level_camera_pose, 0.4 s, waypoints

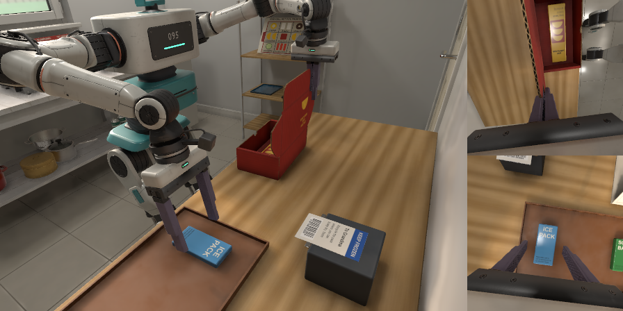R -96 425 445, 17 98 -12, -55 0 -84, 92. L 240 307 911, 7 99 12, -86 0 51, 2. Base. Camera 480, -3 50 87, 100 5 0
R476606361517598488445500416092 L560577478507599512414500551002 B500500500

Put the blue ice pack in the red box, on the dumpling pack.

R476614361 L560577478507599512414500551000
